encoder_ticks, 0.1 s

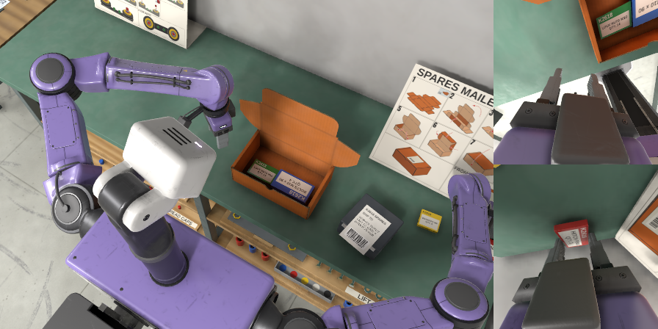R joints 89 53 70 66 -85 -100 -37, 576 -546 27, -3 -57 -82, 100 -6 0, 47. L joints 118 50 69 118 -43 -102 60, 436 175 164, 1 4 -100, -57 -82 -3, 50. Torso joints 681. Base. Camera -56 -247 1131, 41 28 -87, 52 -85 -3
3061,2653,2849,2797,1078,915,1630,47,3389,2622,2836,3385,1555,883,2735,50,681,0,0,2048

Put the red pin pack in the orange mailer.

3116,2682,2873,2843,1117,822,1649,45,3388,2623,2835,3387,1553,884,2735,50,682,0,0,2048
